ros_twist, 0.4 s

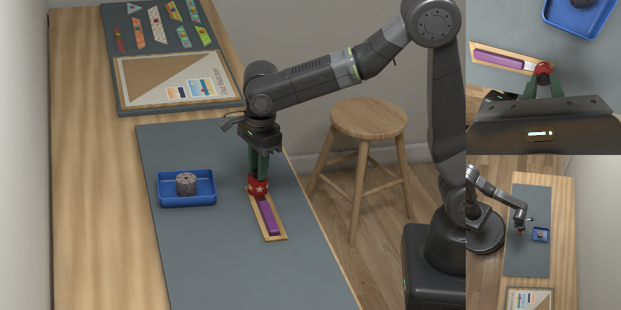R 523 -21 77, 0 0 -100, 63 -78 0, 25. Camera 407 1425 1047, 10 -84 -54, -99 -13 1

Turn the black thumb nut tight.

twist: {linear: {x: -0.002, y: 0.001, z: 0.000}, angular: {x: -0.01, y: -0.01, z: -0.01}}
gripper: {position: 0.060}
